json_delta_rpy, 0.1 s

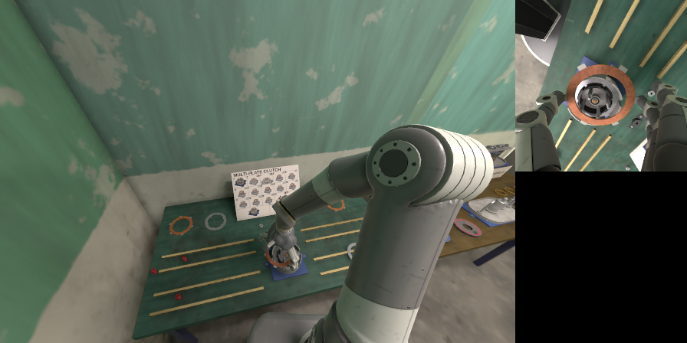R 410 73 115, 0 1 -100, 77 64 1, 130, tips 0 -78 176, 30 95 176, 0 75 179, -30 95 176. Base. Camera 26 158 865, 78 2 -63, 3 -100 0

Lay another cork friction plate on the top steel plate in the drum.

{"arm": {"position": {"x": 4.0, "y": -9.7, "z": 0.4}, "rotation": {"roll": 0.2, "pitch": 0.0, "yaw": 0.9}, "grip": 0.75}}
